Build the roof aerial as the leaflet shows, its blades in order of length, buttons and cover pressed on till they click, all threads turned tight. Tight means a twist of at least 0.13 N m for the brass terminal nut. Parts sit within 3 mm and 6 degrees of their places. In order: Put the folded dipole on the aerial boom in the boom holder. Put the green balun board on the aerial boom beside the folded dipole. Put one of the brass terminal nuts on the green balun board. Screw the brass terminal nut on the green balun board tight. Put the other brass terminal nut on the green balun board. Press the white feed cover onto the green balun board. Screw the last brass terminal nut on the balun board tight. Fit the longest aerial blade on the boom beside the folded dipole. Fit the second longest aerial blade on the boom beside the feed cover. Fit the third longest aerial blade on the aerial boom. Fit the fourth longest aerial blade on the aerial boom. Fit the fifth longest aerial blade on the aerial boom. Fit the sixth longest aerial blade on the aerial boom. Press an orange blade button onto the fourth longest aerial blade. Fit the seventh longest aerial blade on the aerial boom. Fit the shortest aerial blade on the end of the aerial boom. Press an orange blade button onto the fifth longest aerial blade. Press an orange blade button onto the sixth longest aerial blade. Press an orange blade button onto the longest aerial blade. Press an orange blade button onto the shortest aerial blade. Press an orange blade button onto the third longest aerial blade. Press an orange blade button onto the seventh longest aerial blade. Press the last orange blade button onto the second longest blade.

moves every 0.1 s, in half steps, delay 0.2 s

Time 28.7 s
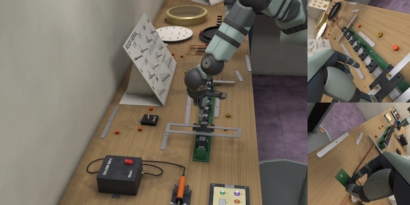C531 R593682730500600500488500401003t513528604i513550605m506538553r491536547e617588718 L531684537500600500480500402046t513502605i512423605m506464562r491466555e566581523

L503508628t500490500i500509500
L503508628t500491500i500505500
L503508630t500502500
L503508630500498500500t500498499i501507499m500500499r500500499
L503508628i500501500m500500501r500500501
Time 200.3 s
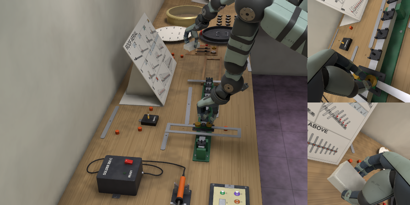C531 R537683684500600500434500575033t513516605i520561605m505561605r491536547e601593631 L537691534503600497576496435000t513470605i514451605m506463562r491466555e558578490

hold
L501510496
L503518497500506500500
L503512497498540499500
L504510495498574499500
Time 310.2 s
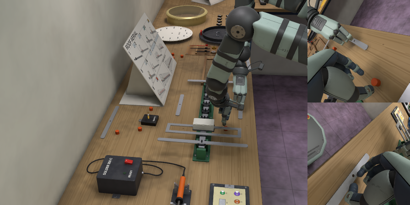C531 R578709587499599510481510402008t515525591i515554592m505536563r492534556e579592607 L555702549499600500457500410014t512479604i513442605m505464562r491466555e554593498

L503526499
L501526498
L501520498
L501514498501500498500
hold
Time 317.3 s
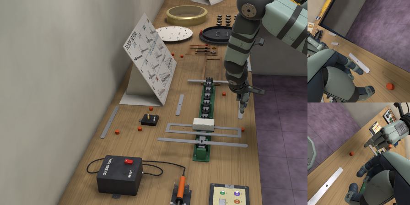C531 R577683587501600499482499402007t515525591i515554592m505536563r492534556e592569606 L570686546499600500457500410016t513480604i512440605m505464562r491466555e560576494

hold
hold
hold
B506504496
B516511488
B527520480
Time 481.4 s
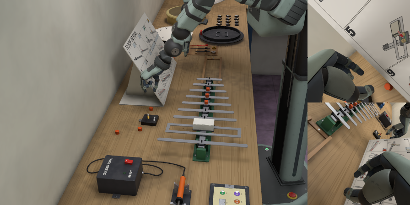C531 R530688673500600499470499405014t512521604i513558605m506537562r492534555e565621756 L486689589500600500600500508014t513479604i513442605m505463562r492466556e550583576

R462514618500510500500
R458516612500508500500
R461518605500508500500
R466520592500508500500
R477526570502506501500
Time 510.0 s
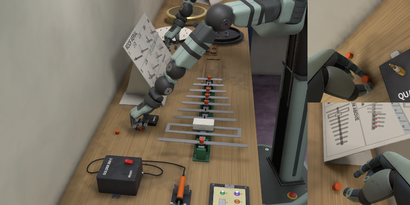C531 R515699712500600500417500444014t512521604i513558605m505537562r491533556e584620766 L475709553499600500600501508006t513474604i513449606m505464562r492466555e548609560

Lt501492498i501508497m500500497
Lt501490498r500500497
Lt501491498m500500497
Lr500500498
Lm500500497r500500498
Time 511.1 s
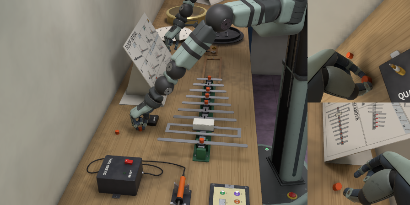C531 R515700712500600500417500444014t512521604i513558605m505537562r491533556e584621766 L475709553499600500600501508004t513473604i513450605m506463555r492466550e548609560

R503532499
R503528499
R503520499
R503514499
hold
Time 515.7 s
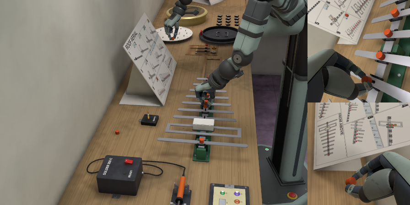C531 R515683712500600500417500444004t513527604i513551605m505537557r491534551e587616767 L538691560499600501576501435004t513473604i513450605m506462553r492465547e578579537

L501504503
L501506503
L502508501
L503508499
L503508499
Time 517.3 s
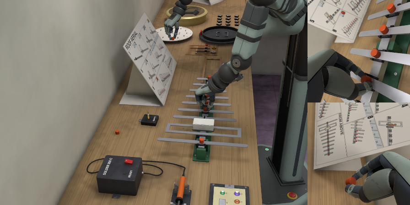C531 R515683712500600500417500444004t513527604i513551605m505537557r491534551e587616767 L538695561500600500576500435005t513473604i513449606m506462553r492465547e576582536

L502498501t500501500i500499500
Lt500505500i500495500
L502498501499502502500t500504500i500494500m500499503r500501504
Lm500501505r500502505
L503498499500500500500m500500505r500501506
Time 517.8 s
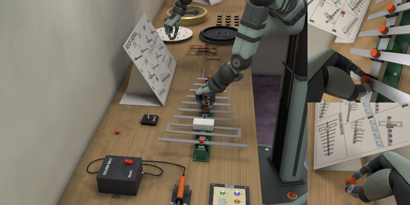C531 R515683712500600500417500444004t513527604i513551605m505537557r491534551e587616767 L538695561500600500576500435009t513476604i513447605m506462553r492465547e576582536

Lm500500505r500500505
Lm499501504
hold
L500498500m500501502
L500494500
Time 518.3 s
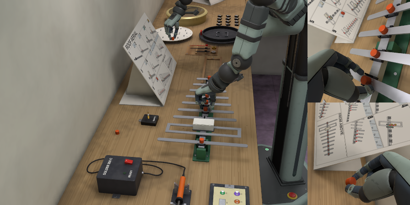C531 R515683712500600500417500444004t513527604i513551605m505537557r491534551e587616767 L538695561500600500576500435014t513479604i513442606m506462559r492466554e576582536

L503488499
L502484501
L496482505
L490486509
L486492514
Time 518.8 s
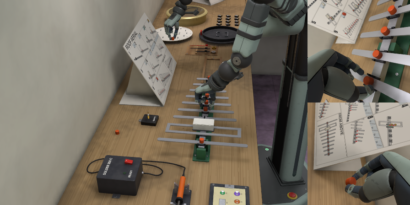C531 R515683712500600500417500444004t513527604i513551605m505537557r491534551e587616767 L538693561500600499576500435013t513479604i513442606m506464562r492466555e577580537

L487500512
L491506507
L497508501
L501510498
L503510499
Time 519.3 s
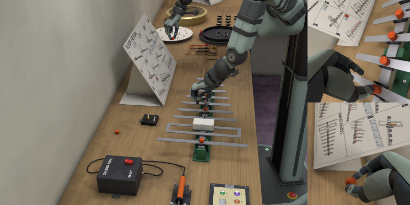C531 R515683712500600500417500444004t513527604i513551605m505537557r491534551e587616767 L534692563500600499576500435013t513479604i513442606m506464562r492466555e575579539

L505516498
L503520497
L504524495
L504528495
L507532494
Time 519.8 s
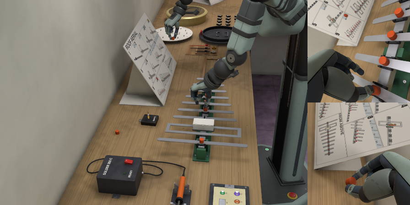C531 R516683712500600500417500444004t513527604i513551605m505537557r491534551e587616767 L534693564499600499576500435014t512479604i513442606m506464562r492466555e574581539

L507534492
L506534491
Lt501499502
L505534493t501499502
Lt501499502
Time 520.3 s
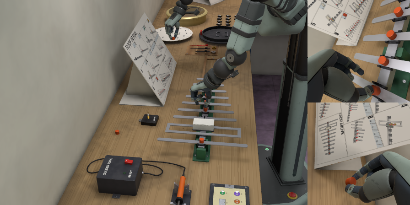C531 R516683712500600500417500444004t513527604i513551605m505537557r491534551e587616767 L534693564500600498576499435014t512479603i513442606m506464562r492466555e573581539

hold
Rt499504499i501496499
R500500485500496500500 L505526493t502498501
R506500468500490500500 L505506493
R514498448500482500500 L503486497
R523496432500476500500 L502462501
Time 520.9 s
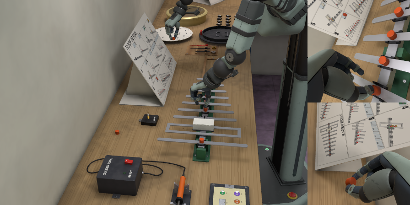C531 R516683711500600499419499442004t512527604i513551605m505537557r491534551e586616767 L534693564501600498576498435013t512478605i513442606m506464562r492466555e573580540

R534496414500468500500e459508484 L504448501t499501500
R540498398500462500500e441512475 L505454504t499501499
R541502385500458500500e428514465 L501472503
R540502376500454500500t502504499e414514447 L500488500502500501500
R539502374500452500500e412516440 L499498497
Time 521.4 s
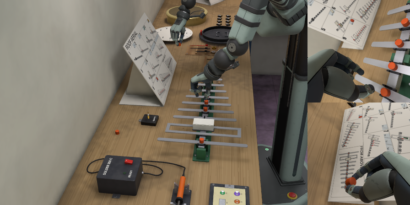C531 R523683688500600499438500421004t512527604i514551605m505537557r491534551e577618763 L534683564499600499576500435013t513478605i513442606m506464562r492466555e578573541

R542500372500452500500e409512425
R545500376500454500500e412514412
R545498376500454500500
R543500375500452500500
R543502375500454500500
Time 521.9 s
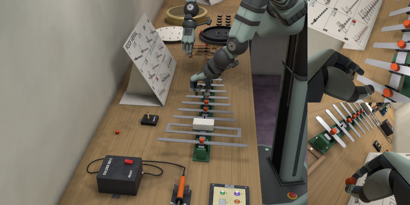C531 R534683653500600500478500402004t513527604i514551605m505537557r491534551e553621745 L534682564499600500576501435013t513479604i513442606m506464562r492466555e579572541

R541502379498456499500e448510376
R539506391498458499500e464510385
R534512408497464501500e477514394
R525520430499472502500
R518528453500480500500t500505499i500494498
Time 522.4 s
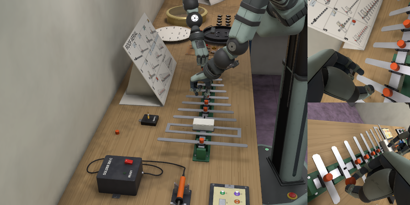C531 R544685621501600500520500402004t513527604i514551605m505537557r491534551e537623713 L534683563499600500576501435013t513479604i513442606m506464562r492466555e579572541

R511528477498488499500t500504499i500496499
R506520491
hold
hold
hold
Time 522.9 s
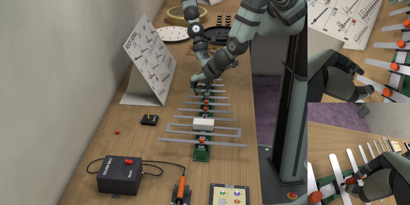C531 R548691611501600500533499406004t513527604i513551605m505537557r491534551e535626700 L534683563499600500576501435013t513479604i513442606m506464562r492466555e579572541

hold
hold
R503500503
R502500505 L500498504
hold
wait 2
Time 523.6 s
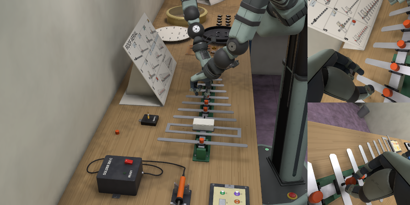C531 R548691611501600499533499405004t513527604i513551606m505537557r491534551e535626700 L534683563499600500576501435013t513479604i513442606m506464562r492466555e579572541

R502500501
R502504501
R503506503
R503506503502500501500
R503508503
R501508503
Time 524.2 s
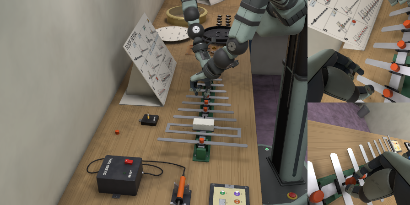C531 R548692612501600499533499405004t513527604i513551606m505537557r491534551e535627700 L533683564499600500576501435013t513479604i513442606m506464562r492466555e579572542

R501510503
R503510503
R504508501
R502508501
R501506503
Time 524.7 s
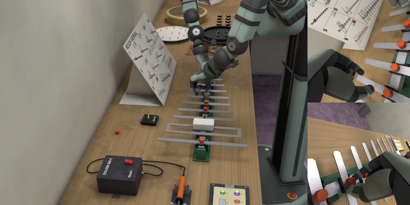C531 R548695612501600500533500405004t513527604i513551606m505537557r491534551e536628699 L533683564499600500576501435013t513479604i513442606m506464562r492466555e579572542

R501502503
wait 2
Rt500502499i500498499
Rt500499500i500499500
Ri500501500
Rt500499500
Rt500499500i500501500
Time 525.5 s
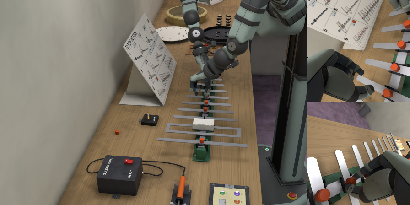C531 R548696612501600500533500405004t513527604i513551605m505537557r491534551e536629699 L533683564499600500576501435013t513479604i513442606m506464562r492466555e579572542

Rt500498500i500502500
Rt500495500i499506500
Rt500495500m500500502r500500502
Rt500497500i500504500m500499503r500499504
Rm500499503
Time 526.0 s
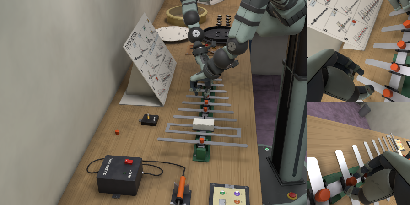C531 R548696612501600500533500405009t512524604i513554606m505537557r491534551e536629699 L533683564499600500576501435013t513479604i513442606m506464562r492466555e579572542

R502496501m500499503r500500503
R502494501m500500502
R503492503
R503488503m500501501
R503484499
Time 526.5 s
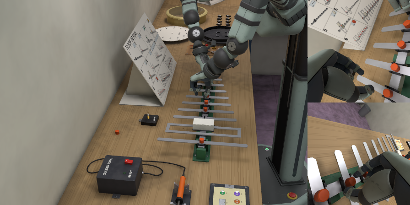C531 R548695612501600500533500405013t512521604i513558606m506536561r491534555e536628699 L533683564499600500576501435013t513479604i513442606m506464562r492466555e579572542

R504482495
R507484488
R511492483e500504483
R510500485
R506506490
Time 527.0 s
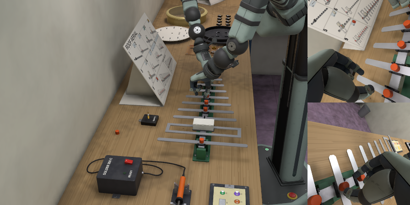C531 R549692610501600500533500405014t512521604i513558606m506537562r491534555e535626698 L533683564499600500576501435013t513479604i513442606m506464562r492466555e579572542

R504508495
R504508501
R502510505
R500514504
R500518504 L502500501
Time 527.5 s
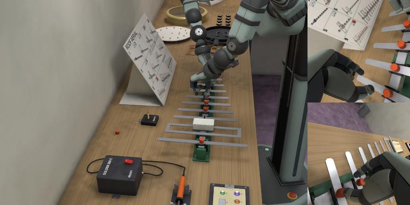C531 R550693607501600500533500405014t512521604i513558606m506537562r491534555e535627695 L534683564499600500576501435013t513479604i513442606m506464562r492466555e579572542

R500520504t500500501
R502524505
R502528507t500500501
R501530509
hold
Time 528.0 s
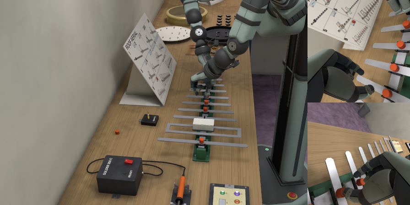C531 R550693607500600500533500405014t513521604i513558606m506537562r491534555e535627695 L534683564499600500576501435013t513479604i513442606m506464562r492466555e579572541

hold
R502530507
R502530507498500499500
hold
hold
R502512507 L497482497500492500500
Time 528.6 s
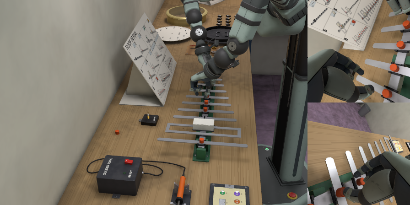C531 R549693607500600500532500405014t513521604i513558606m506537562r491534555e535627694 L534683564499600500576501435013t513479604i513442606m506464562r492466555e578572542

R502494505t499500502 L494462489500484500500
R501472503e499494508 L488444480500474500500
R502452501t499499501 L483434472500466500500
R504452501t500500499 L473438449500460500500
R503464499 L457452425500454500500
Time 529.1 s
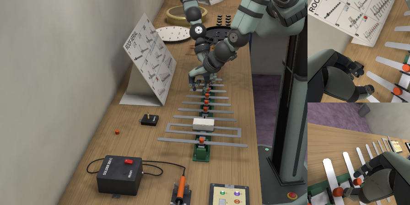C531 R549689607500600500532500405014t512521606i513558606m506537562r491534555e535626695 L531674560499600500585501447013t513479604i513442606m506464562r492466555e583566544

R501480498 L441472404500448500500
L436488395498446499500e482518491
L435496393498444499500
L435498393500442500500
L438498396499444502500
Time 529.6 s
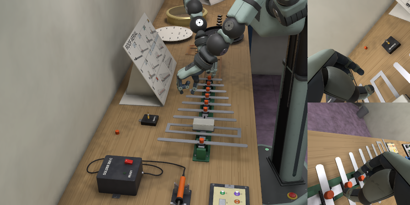C531 R549683607500600500533500405014t512521605i513558606m506537562r491534555e535622695 L517665536500600500600500491013t513479604i513442606m506464562r492466555e586563545

L437500398499446502500
L442504406498450499500
L449510416498454499500
L459518434499462502500
L473526455499470502500
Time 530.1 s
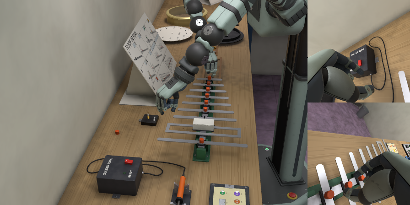C531 R549683607500600500533500405014t512521605i513558606m506537562r491534555e535622695 L501665511500600501593500536013t513479604i513442606m506464562r492466555e575573544

L485526473497482501500
L494522487497492501500
L499512497
hold
hold
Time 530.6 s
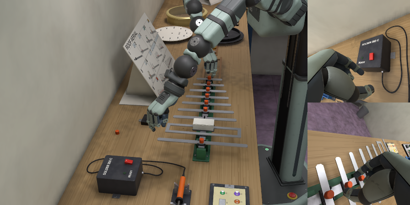C531 R549683607500600500533500405014t512521605i513558606m506537562r491534555e535622695 L494672499499600500582501557013t513479604i513442606m506464562r492466555e567584543

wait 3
L503496503
hold
L503496503
hold
hold
B500500499
B502497490
B505492473
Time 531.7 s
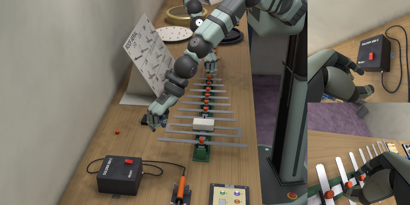C531 R549683607500600500533500405014t512521605i513558606m506537562r491534555e535622695 L494672499499600500582501557013t513479604i513442606m506464562r492466555e566584543

B508487456
B510484444
B510483440
B510484443
B508487454
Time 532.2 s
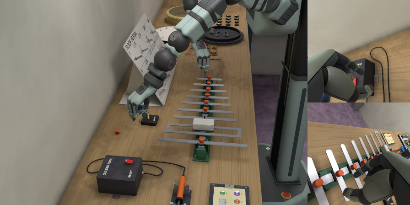C531 R542683621500600500521500402014t512521605i513558606m506537562r491534555e538622711 L474672521499600500588501547013t513479604i513442606m506464562r492466555e551584557

B505491470
B502496488
hold
hold
hold
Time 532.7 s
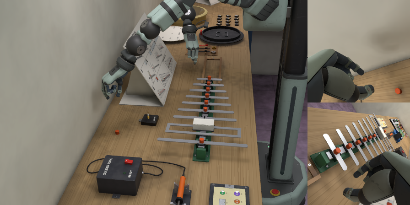C531 R536683641500600499507499400014t512521605i513558606m506537562r491534555e545622729 L454672551499600500594501533013t513479604i513442606m506464562r492466555e536584574

hold
hold
hold
hold
hold
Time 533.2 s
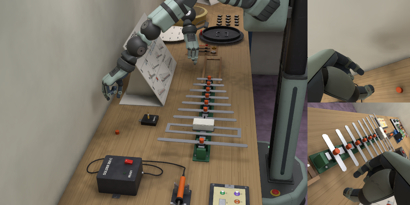C531 R536683640500600500507500400014t512521605i513558606m506537562r491534555e545622729 L454672550499600500594501534013t513479604i513442606m506464562r492466555e536584574

hold
L503514503t500502500i500499500
L503532503
L502548501
L503560499
